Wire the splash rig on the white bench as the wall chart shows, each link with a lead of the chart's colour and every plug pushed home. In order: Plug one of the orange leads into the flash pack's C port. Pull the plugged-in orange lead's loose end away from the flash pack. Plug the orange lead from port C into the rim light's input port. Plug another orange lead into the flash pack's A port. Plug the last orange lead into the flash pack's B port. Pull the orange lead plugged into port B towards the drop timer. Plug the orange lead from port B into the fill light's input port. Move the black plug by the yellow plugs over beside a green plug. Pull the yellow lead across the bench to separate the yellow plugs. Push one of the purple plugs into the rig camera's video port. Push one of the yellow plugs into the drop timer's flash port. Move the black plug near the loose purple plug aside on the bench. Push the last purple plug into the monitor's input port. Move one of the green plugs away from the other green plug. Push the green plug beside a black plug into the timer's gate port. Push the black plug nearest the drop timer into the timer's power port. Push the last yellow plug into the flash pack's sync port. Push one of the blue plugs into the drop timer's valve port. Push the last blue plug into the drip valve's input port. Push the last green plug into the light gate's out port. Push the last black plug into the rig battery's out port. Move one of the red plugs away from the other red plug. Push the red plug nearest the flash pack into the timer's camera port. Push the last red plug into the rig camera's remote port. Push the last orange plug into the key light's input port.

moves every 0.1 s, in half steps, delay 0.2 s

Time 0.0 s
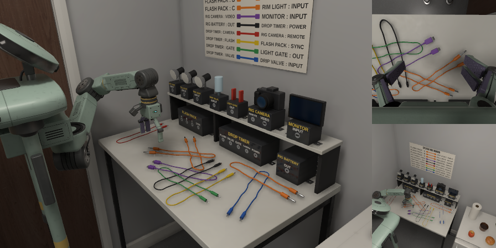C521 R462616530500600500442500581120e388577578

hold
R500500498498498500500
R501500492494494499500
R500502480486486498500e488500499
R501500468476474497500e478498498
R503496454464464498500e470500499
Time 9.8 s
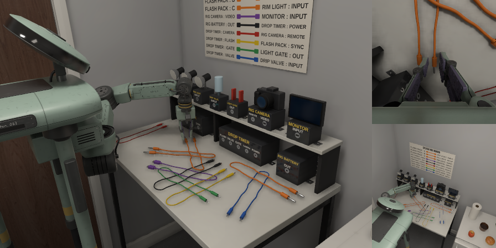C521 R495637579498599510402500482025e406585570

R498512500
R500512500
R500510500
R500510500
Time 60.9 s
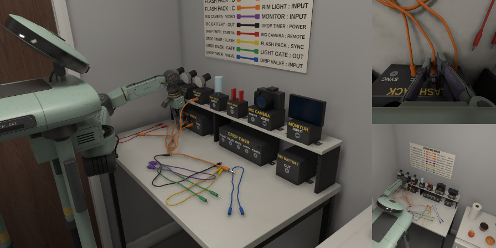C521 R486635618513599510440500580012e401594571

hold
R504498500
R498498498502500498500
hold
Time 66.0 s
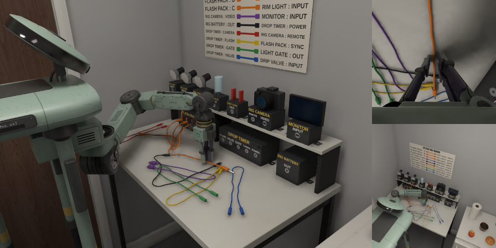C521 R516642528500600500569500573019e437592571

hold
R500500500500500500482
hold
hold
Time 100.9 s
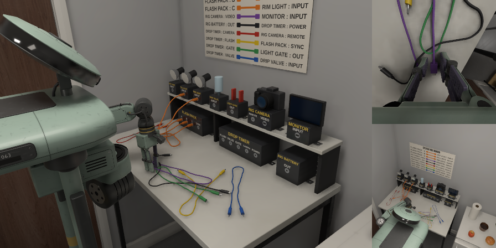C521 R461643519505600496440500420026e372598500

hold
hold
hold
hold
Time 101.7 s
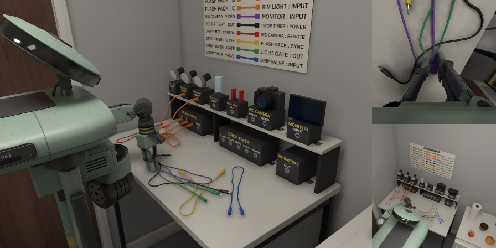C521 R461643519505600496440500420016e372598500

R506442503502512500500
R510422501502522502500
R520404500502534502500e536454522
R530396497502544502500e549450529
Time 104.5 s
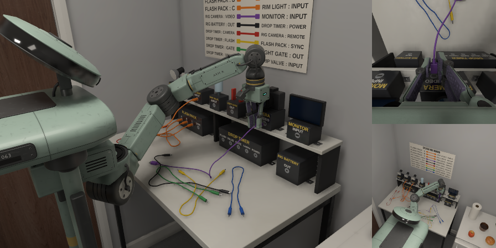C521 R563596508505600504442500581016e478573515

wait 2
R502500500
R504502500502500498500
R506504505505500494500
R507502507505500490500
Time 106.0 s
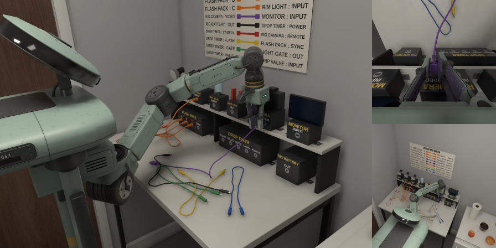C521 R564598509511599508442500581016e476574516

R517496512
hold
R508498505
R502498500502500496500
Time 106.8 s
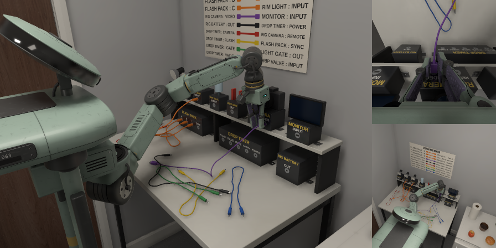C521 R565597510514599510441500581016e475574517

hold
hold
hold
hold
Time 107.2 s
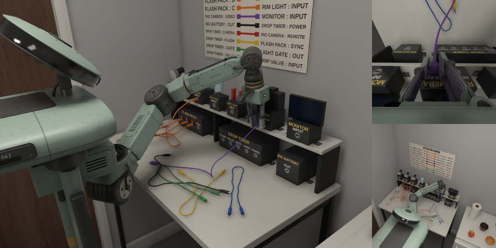C521 R565597510514598511441500581025e475574517

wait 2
R494486495500500500495
R485474490e489482495
R464468482500498500500e472478499
R440478477498496500500e455484509
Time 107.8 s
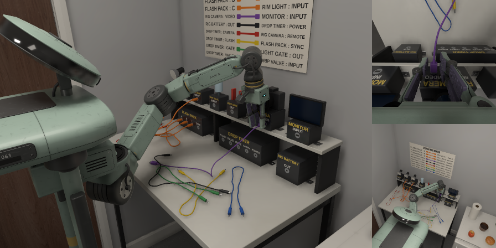C521 R565596509514598511441500581027e475573517

R417508485498492502500e431502527
R400542499498486504500e411518539
R396564511495482506500e405532540
R398574515493482505500e404538534
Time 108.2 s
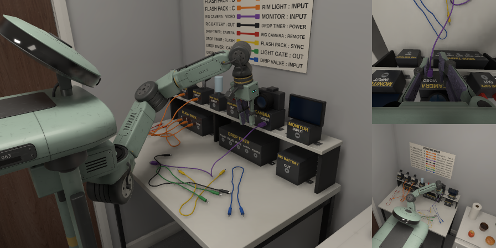C521 R552593505514598511439500579022e464571519

R410582514493484505500e417542527
R422592512495482506500e425548524
R441606510495482506500e440552520
R459610508493484505500e456550515
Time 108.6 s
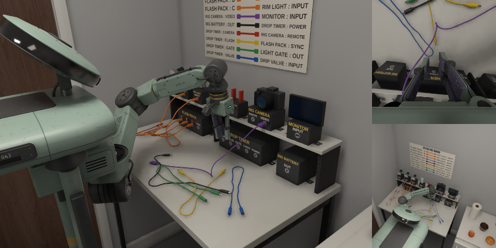C521 R531608508510599510429500570022e443578527

R475596503493484505500
R488574501496486504500
R496550500498492502500
R500530498
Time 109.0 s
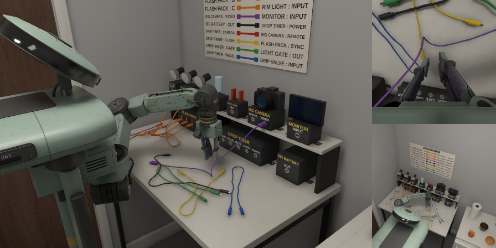C521 R521631510506600507420500560022e433589530

R507514495
R513506491
R519504488
R522502486
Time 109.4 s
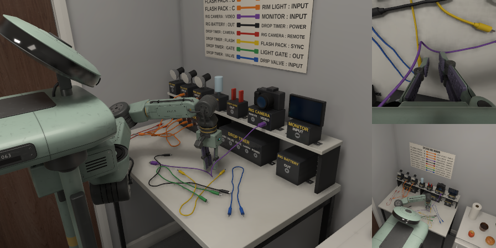C521 R521639509505600506418500558022e433593531

R522498484e526486497
R520498484
R517500488
R515500492
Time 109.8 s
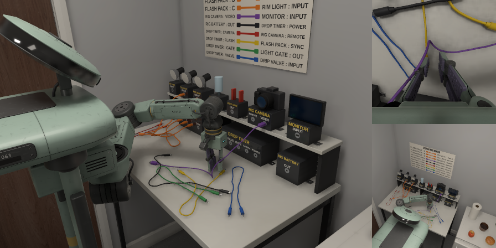C521 R526639506505600506418500558022e438592531

R509500495
R504500496
hold
hold
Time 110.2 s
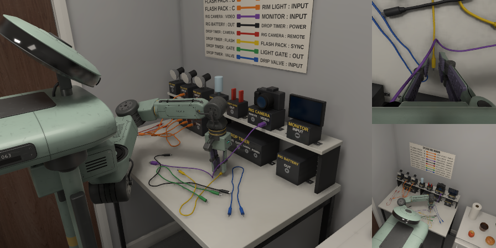C521 R529639504505600506418500558022e442591531

hold
R500506500
R500512498
R500514498
R500512500
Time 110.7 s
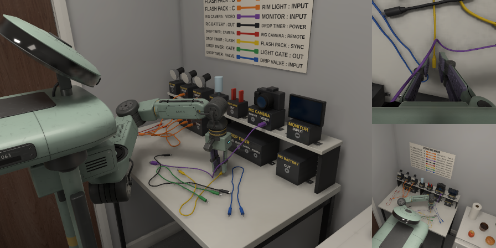C521 R529639504505600506418500558022e442591531

R500512502
R500512500500500502478
R500508500
R500504500
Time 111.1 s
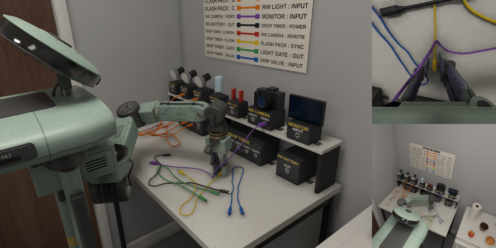C521 R529642504505600506418500558022e442593532

hold
hold
hold
hold
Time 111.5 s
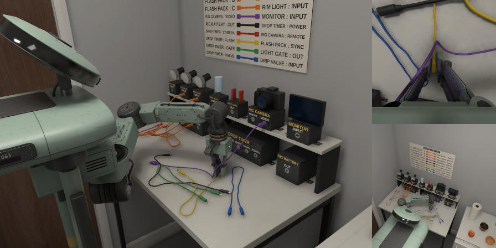C521 R529643504504600506418500558010e443593532

R503492512
R505480527
R507460543500502500500
R506444553500504498500
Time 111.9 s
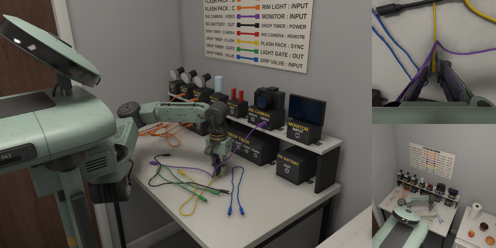C521 R529643504504600506418500558010e443593532

R502422557500508498500e491470491
R496408554502510500500e493460487
R491398547502510500500e500458486
R488396541500512500500e502460486
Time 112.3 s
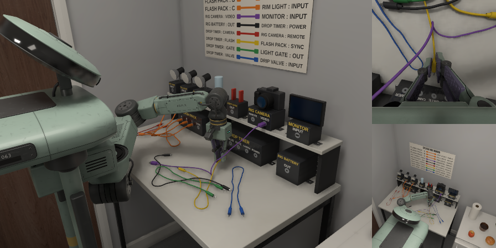C521 R530631515505600505420501560009e441590531

R486398537500512500500e504460484
R482400538502510500500e504458482
R475416550502510502500e498470486
R469446563502510502500e493486493
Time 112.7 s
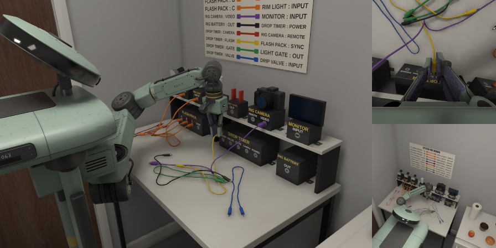C521 R528608525506600505426501567009e441581528

R468506569500510500500e479516508
R475564564500512500500e466538516
R482594558502512500500e459532512
R490600551502510500500e467534510
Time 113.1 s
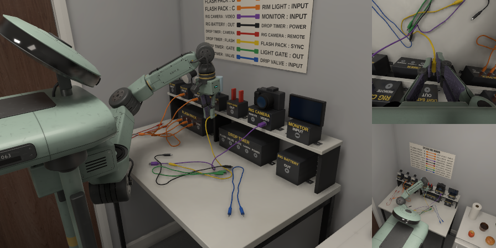C521 R521597537506600505431501573009e439578527

R503602545500510500500e484544514
R518598540500510500500
R527584531500508500500
R530562521502506498500
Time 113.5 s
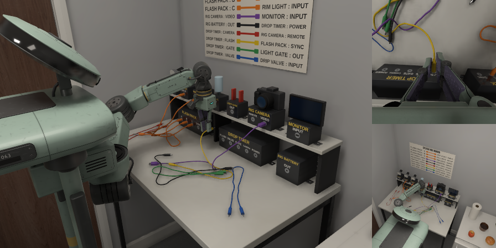C521 R519618549506600504438500578009e432587530

R524540517
R517522512
R510510505500500500500
R506504503
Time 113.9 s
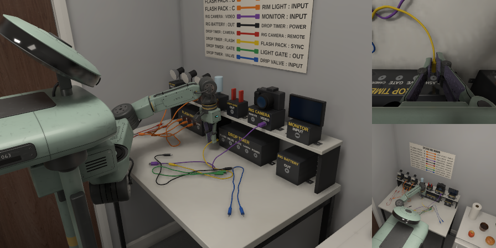C521 R525633555506600505441500581009e436595532

hold
hold
hold
R504500504500498500500
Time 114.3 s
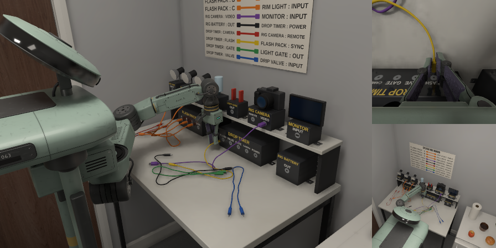C521 R527634556506600505441500581009e438596533

R509500507
R511500507
R510500505e508494499
R507500507505500494500e494496499
R509500507509500489500e482502500
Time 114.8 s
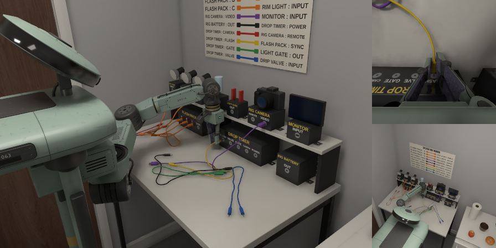C521 R528634557506600504441500581009e440596533

R511500509510498485500e476504499
R513500509510498485500e478506500
R515498512507500489500
R519498514
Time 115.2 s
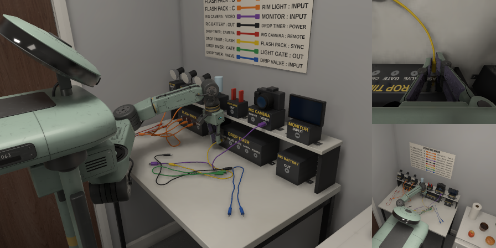C521 R530635558511599508441500580009e437596532

hold
hold
R504500502502500498500
R498500498
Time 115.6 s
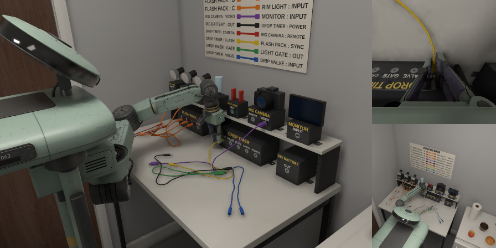C521 R531635559514598510441500581009e437597533

hold
hold
R500500500500500500513
R500500500500500498500
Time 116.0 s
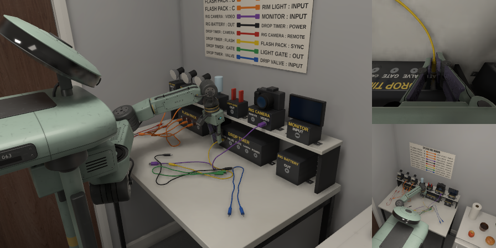C521 R531635559515598511441500580009e436597533

hold
hold
hold
hold
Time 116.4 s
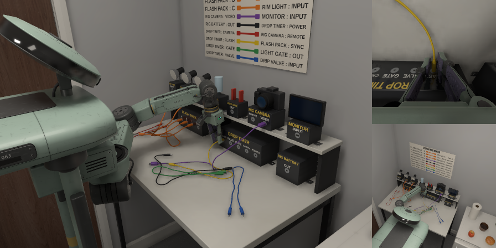C521 R531635559516598512441500580020e435597533

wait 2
R494486495
R485472490
R464462480500504500500
R441462471500510502500e447482490
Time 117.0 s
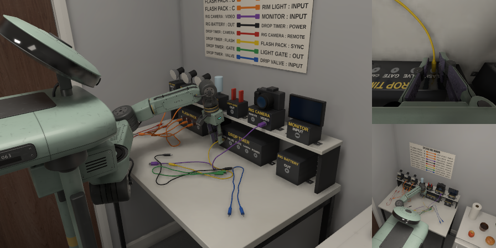C521 R530634558516598511441500580023e435597532

R414470475498520504500e423490486
R397482481495528506500
R387490486495534506500e406506476
R387492488497536506500e403486463
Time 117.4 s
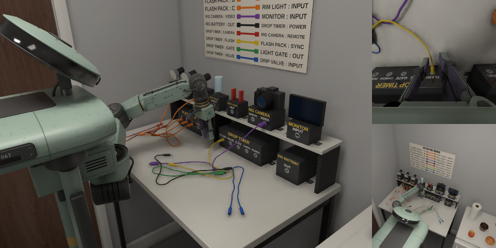C521 R518626553516598510447500585023e424594530

R384496489497536508500e412494462
R384502491497538508500e412490454
R390516492497538508500e417498453
R394530493497536508500e421502449
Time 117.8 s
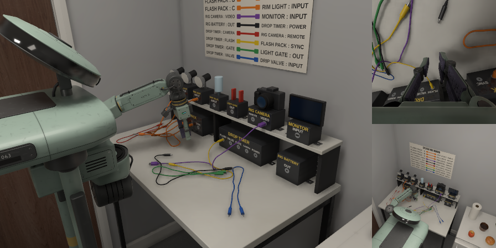C521 R493624550513599505471499596023e403594523

R426544494497532506500e444502460
R454552497499528506500e468512478
R480544498499518506500e487516495
R492532499500508504500
